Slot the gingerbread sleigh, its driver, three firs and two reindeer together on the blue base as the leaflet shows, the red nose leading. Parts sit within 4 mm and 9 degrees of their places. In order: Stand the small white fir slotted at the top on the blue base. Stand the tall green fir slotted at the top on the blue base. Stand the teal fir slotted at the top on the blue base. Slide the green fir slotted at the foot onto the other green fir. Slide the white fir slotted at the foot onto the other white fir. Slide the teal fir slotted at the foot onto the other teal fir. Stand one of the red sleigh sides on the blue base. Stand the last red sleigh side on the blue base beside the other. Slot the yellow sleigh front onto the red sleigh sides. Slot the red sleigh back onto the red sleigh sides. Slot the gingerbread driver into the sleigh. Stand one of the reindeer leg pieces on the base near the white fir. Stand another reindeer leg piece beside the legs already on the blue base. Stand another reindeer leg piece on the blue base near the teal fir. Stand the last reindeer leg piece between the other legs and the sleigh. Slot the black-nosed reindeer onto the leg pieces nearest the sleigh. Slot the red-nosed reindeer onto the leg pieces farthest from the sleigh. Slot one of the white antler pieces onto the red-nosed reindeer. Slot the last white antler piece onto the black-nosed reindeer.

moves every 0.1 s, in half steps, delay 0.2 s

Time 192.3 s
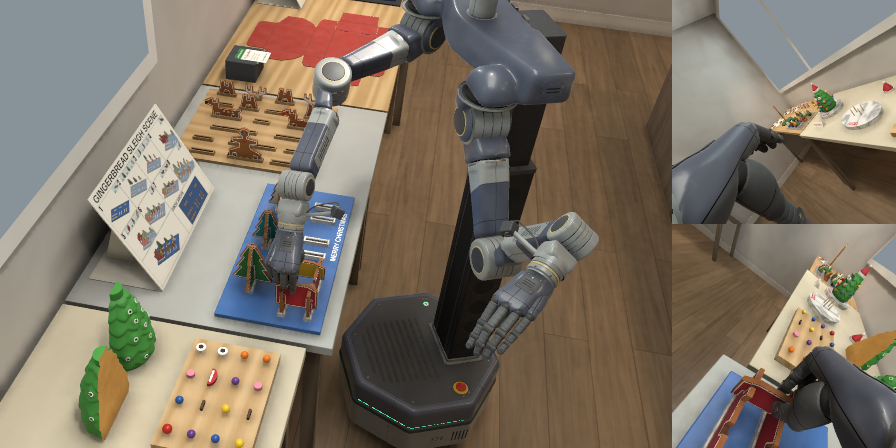C542 R493807538505600499480500402002t515533625i516556627m507544568r490541560l478540555e511727635 L580743450467588465560548564096t515512623i521394624m504394625r487393622l472396602e603769530

Rt500500499i500502498m500500502l501499503
Ri500497499m499500502r500500502l500500502
R502490505r500500502
R501474507l500500501
R496456520i500499500m500500501r500499501
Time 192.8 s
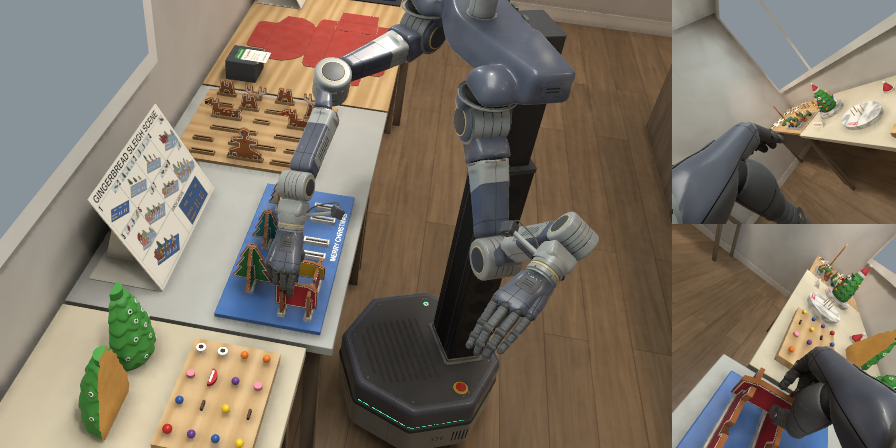C542 R493807538505600499480500402011t515529624i515566625m506544573r490541564l479539558e510727636 L580743450467588465560548564096t515512623i521394624m504394625r487393622l472396602e603769530

R491442544r500499501e461446543
R483442569e453440563
R478454591e454446583
R476470602e460456587 Le501498498
R473480603500498500500
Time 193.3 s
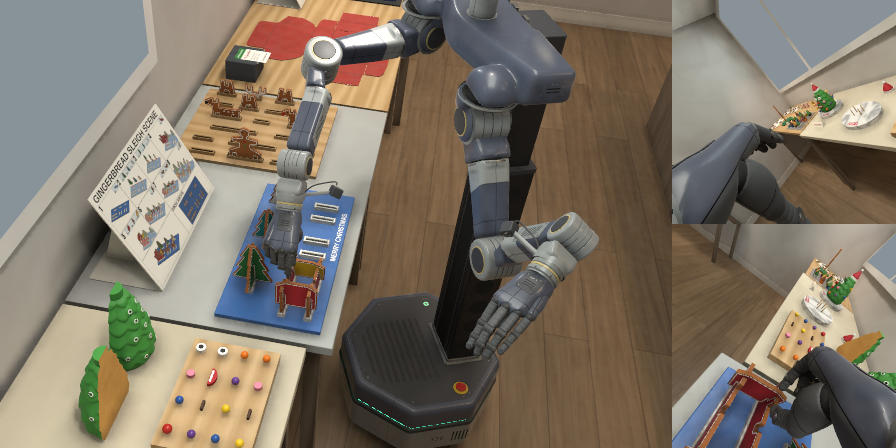C542 R490795549504600498480499402011t515529624i515565626m506544574r490540566l479539559e500713650 L580743450467588465560548564096t515512623i521394624m504394625r487393622l472396602e603769530

R475488604502498501500
R473492603e483486590
R472496605e490488593
R472498607e496498595
R474500606e502504596
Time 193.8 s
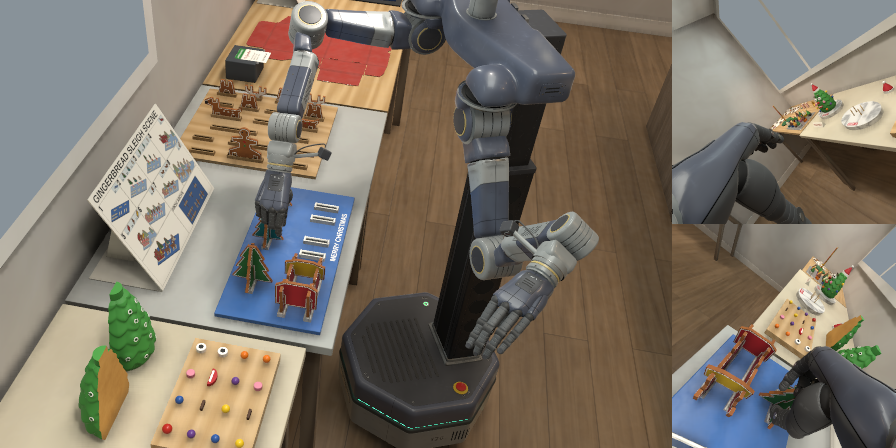C542 R482791577503600499481499402011t515529624i515565626m506544574r490540566l479539559e494706676 L580743450467588465560548564096t515512623i521394624m504394625r487393622l472396602e603769530

R474498606502498501500
R474500606
R472500605e521516591
R473500603500500500500e527516587 Le499504497
R472498605e532518586
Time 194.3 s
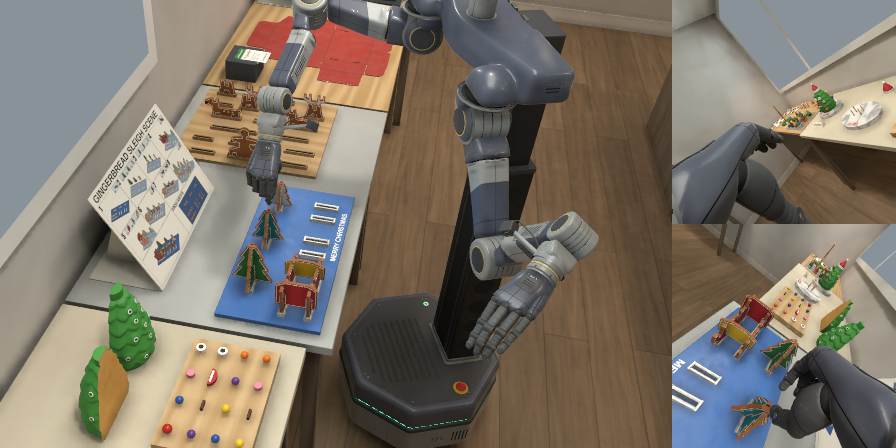C542 R474791605503600499481500402011t515529624i515565626m506544574r490540566l479539559e497709703 L580743450467588465560548564096t515512623i521394624m504394625r487393622l472396602e603769530

R472498605e536520577
R472500605499498502500e539520570
R472500605501498503500
R472500605
R472500605e541522549
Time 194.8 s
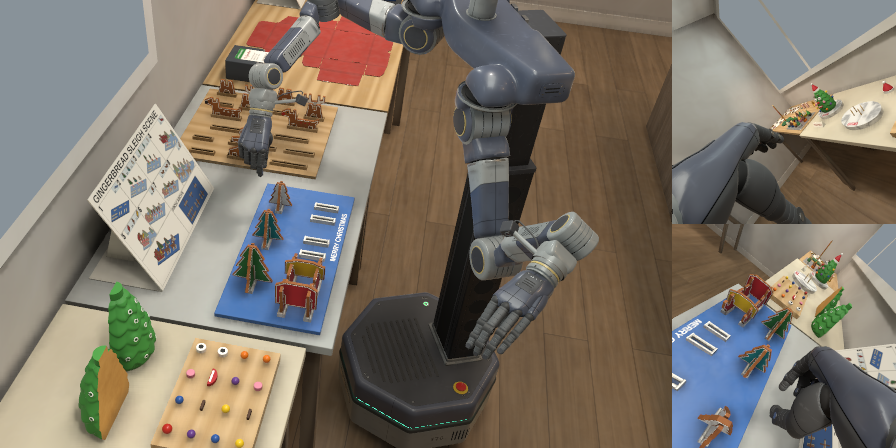C542 R466790634502600499482499402011t515529624i515565626m506544574r490540566l479539559e508714724 L580743450467588465560548564096t515512623i521394624m504394625r487393622l472396602e603768530

R472500605e537516541
R472500605e537514537
R473500603e533510531
R473498603501498503500e529508525
R472502605e523510518
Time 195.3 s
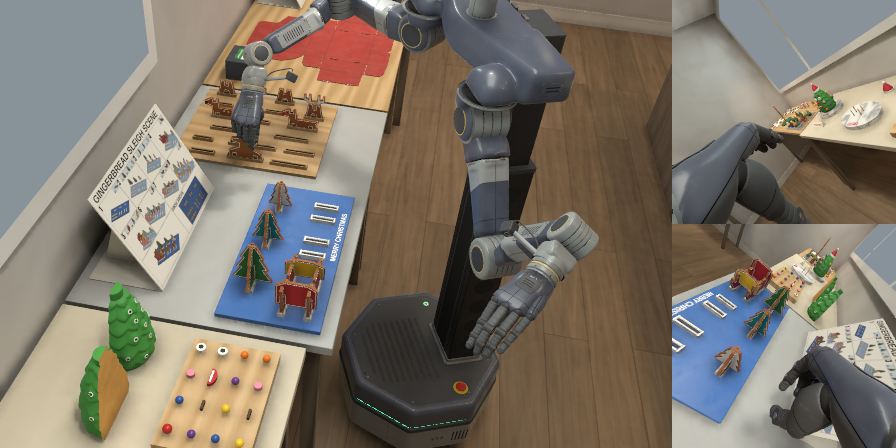C542 R458791665501600499482500402011t515529624i515565626m506544574r490540566l479539559e518719736 L580743450467588465560548564096t515512623i521394624m504394625r487393622l472396602e603769530

R475508600e513514510
R476516592e507518503
R481522572
R488526545
R496522520
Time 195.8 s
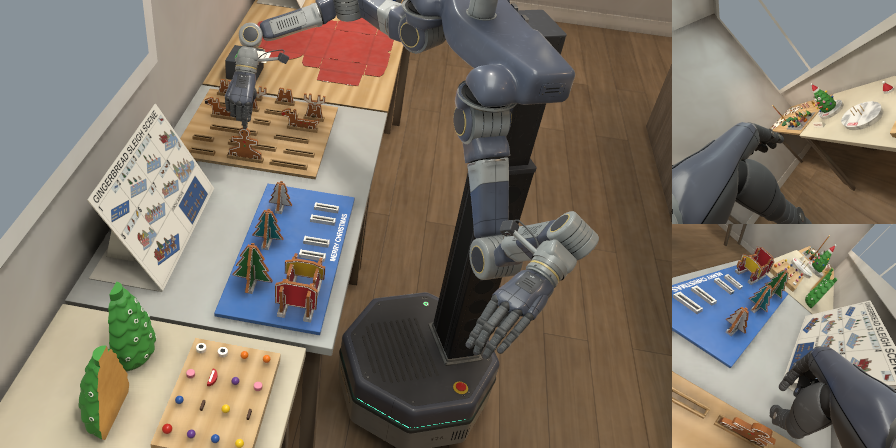C542 R451794690500600499483500401011t515529624i515565626m506544574r490540566l479539559e523723738 L580742451467588465560548564096t515512623i521394624m504394625r487393622l472396602e603769530

hold
R502502501
hold
hold
hold
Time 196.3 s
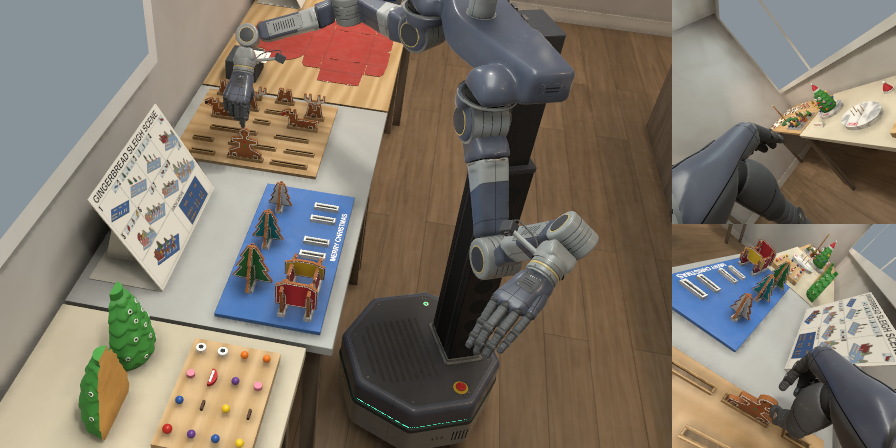C542 R450797693500600500483500401011t515529624i515565626m506544574r490540566l479539559e522725738 L580743451467588465560548564096t515512623i521394624m504394625r487393622l472396602e603769530

hold
R501498498
hold
hold
R502500501
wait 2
R502508501
R502518501
R502528501
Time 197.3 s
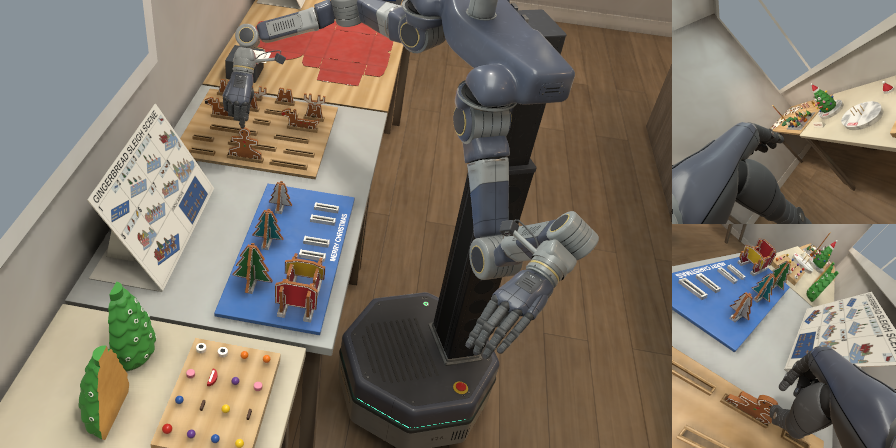C542 R450797693500600500483500401011t515529624i515565626m506544574r490540566l479539559e522726737 L580743451467588465560548564096t515512623i521394624m504394625r487393622l472396602e603769530

R502536501
R502532501e493512491
R502522501
R501510503
hold
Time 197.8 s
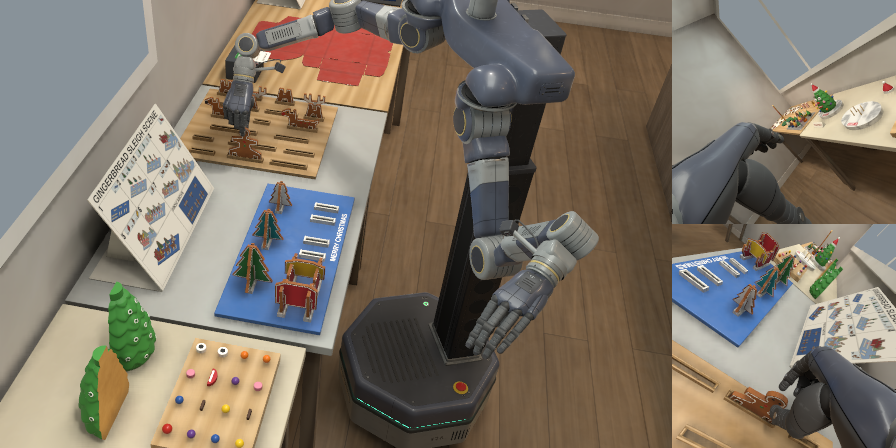C542 R450805693501600500483500401011t515529624i515565626m506544574r490540566l479539559e521730736 L580743451467588465560548564096t515512623i521394624m504394625r487393622l472396602e603769530

hold
Rt500503501i500495500
Rt500504500i500494500
Rt500504500i500494500
Rt500505500i501494500
Rt500504500i501494500
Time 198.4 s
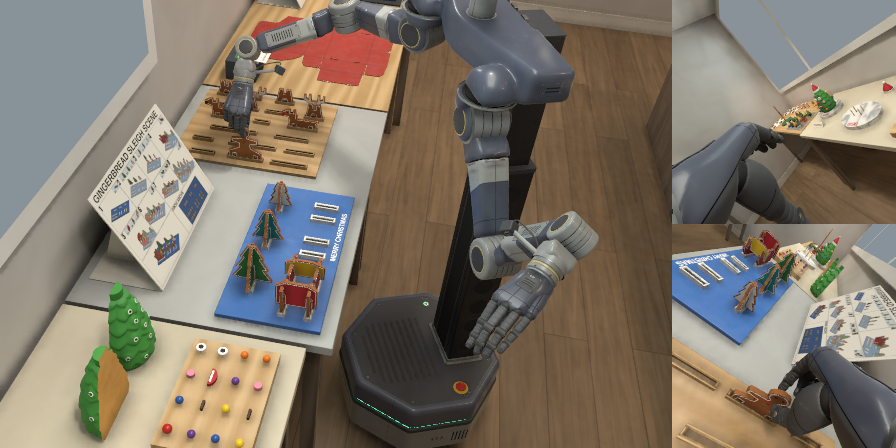C542 R450806693500600500483500401006t515531624i515561626m506544574r490540566l479539559e521730735 L580743451467588465560548564096t515512623i521394624m504394625r487393622l472396602e603769530

Rt500504500i501494500
Rt500505500i501494499
Rt500501499i500497499
Rt501505498i501495498m500500498r500500499l500500499
Rm500500497r500500497l500500498
